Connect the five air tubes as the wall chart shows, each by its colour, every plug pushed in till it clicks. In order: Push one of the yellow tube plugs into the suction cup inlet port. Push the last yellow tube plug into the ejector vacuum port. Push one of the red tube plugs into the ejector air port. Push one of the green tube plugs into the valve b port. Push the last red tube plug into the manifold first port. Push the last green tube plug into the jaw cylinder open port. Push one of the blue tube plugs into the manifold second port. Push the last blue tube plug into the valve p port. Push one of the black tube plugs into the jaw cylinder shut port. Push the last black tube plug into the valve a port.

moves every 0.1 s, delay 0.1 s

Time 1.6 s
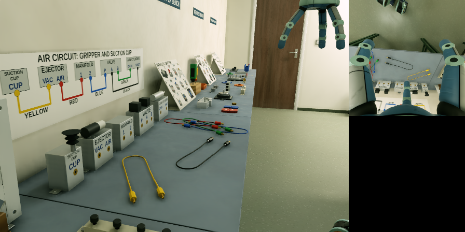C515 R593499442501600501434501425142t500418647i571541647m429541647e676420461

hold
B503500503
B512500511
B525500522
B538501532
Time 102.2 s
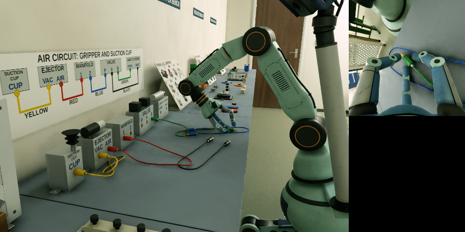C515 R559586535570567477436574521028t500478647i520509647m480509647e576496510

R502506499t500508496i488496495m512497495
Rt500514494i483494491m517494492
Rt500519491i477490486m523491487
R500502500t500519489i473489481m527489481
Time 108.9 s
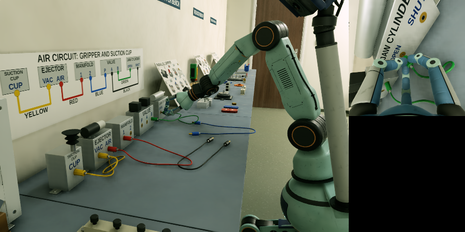C515 R490580577423557528554582481006t500493641i512503644m488504644e586491510

R491501503
R490501503
R490501503t500511493
R490502503
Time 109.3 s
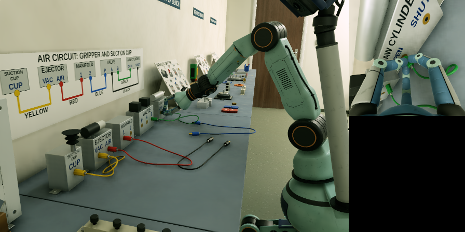C515 R488580578423557528554582481005t500494641i512504644m488505644e585492511

hold
Rt500513492i472487479m527487479
hold
R497501501
R499501500
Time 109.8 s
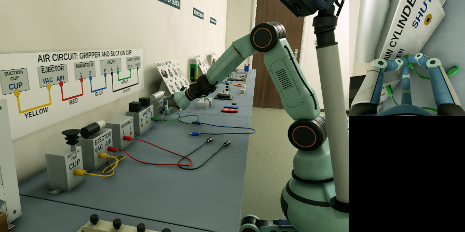C515 R487580578423557527554582481005t500494641i512504644m488504644e584492511

R501501500
R502501499
hold
hold
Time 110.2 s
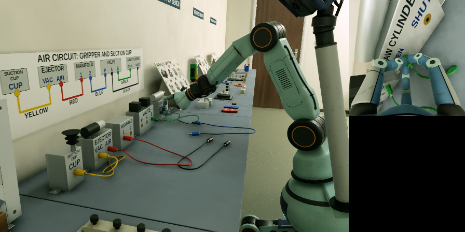C515 R488580578423557528554582481006t500493642i512503644m488504644e584492511

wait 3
Rt500507495i485494491m515494491
Rt500501500i499500500m501500500
Rt500498500i502501500m498501500
Rt500496500i503502500m497502500
Rt500492501i505504500m495504500
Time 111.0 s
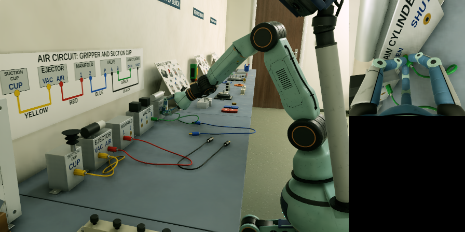C515 R488580578423557527554582481012t500490642i515504645m485505644e585492511

Rt500488503i506507501m494506501
Rt500490504i504506502m496505502
hold
R502497500t500494502i501502501m498502501
